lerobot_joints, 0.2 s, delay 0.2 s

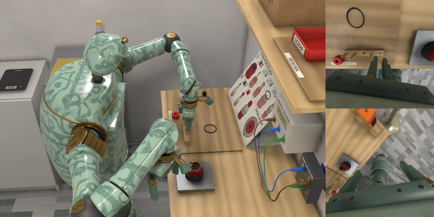R joints 135 77 -96 128 -117 138 -148, 334 -334 312, 0 0 -100, -50 -87 0, 110. L joints 103 43 -104 120 116 -94 99, 410 165 110, 0 0 -100, -12 -99 0, 14. Torso joints 304. Base. Camera 386 -1090 1216, -6 78 -63, 100 6 -2
{"right_j1.pos": 135.5, "right_j2.pos": 76.8, "right_j3.pos": -96.5, "right_j4.pos": 127.7, "right_j5.pos": -116.7, "right_j6.pos": 137.6, "right_j7.pos": -147.6, "right_grip.pos": 100, "left_j1.pos": 103.2, "left_j2.pos": 43.0, "left_j3.pos": -104.3, "left_j4.pos": 120.4, "left_j5.pos": 115.9, "left_j6.pos": -94.2, "left_j7.pos": 98.7, "left_grip.pos": 13, "t1.pos": 304.4, "forward.pos": 0.0, "left.pos": 0.0, "turn_left.pos": 0.0}

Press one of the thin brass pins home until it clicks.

{"right_j1.pos": 135.5, "right_j2.pos": 76.9, "right_j3.pos": -96.5, "right_j4.pos": 127.7, "right_j5.pos": -116.7, "right_j6.pos": 137.6, "right_j7.pos": -147.6, "right_grip.pos": 100, "left_j1.pos": 106.3, "left_j2.pos": 26.6, "left_j3.pos": -105.1, "left_j4.pos": 112.2, "left_j5.pos": 119.7, "left_j6.pos": -91.4, "left_j7.pos": 118.9, "left_grip.pos": 13, "t1.pos": 304.4, "forward.pos": -0.1, "left.pos": 0.0, "turn_left.pos": 0.0}
